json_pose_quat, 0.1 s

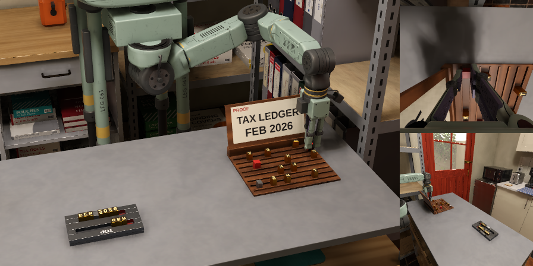R 569 366 38, 0 0 -100, 100 -4 0, 16. Base. Camera 1943 -467 998, -81 29 -51, 34 94 0
{"arm": {"position": [0.569, 0.366, 0.038], "rotation": [0.001, 0.721, 0.693, 0.000], "gripper": 0.016}, "base": [0.000, 0.000, 0.000]}

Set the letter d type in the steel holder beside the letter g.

{"arm": {"gripper": 0.026}}
